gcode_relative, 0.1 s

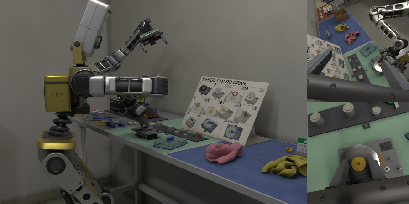R 355 25 863, 54 22 -81, 37 -93 0, 41. L 450 171 1259, 9 -84 -53, -91 15 -39, 110. Base. Camera -43 -1687 1259, 25 96 -16, 97 -25 0

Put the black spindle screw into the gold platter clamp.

T1 G91 G1 X1.0 Y-0.3 Z5.8 A0.0 B0.0 C0.3 S41.2
